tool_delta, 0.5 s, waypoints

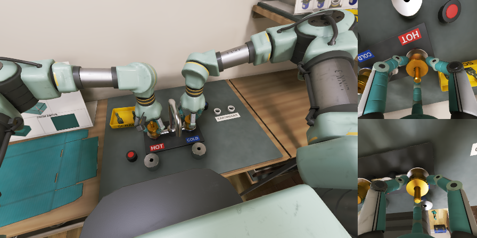R 48 469 378, -3 100 -2, 89 1 -45, 43, tips 0 -29 147, 26 15 147, -26 15 147. L -107 468 337, 0 100 0, -92 0 -39, 42, tips 0 28 147, 25 -15 147, -26 -15 147. Base. Head -14 51. Camera 1448, 0 78 63, 100 0 0

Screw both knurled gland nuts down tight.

R500500500500500535480t500533482i463479474m537478474 L500499499500500535481t500468482i461523472m538522473 B501500500 E501500
